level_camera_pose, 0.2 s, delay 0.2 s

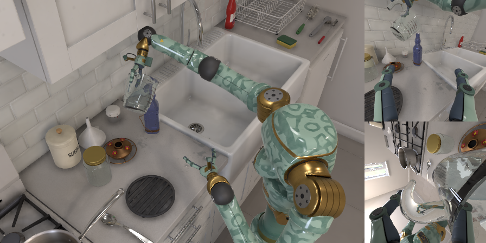R -161 785 1000, -24 65 -72, 20 76 62, 50, tips 0 -36 95, 0 25 97. L 62 904 778, -35 7 93, 94 0 35, 83, tips 0 50 96, 0 -49 97. Camera 1128, 0 70 72, 100 -1 0
R460696500476565428520576562050t500500500i500500500 L515726445465507593594500535083t500500500i500500500

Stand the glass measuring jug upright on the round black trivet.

R459699496479577440524564573035t500549477i500455466 L515726444
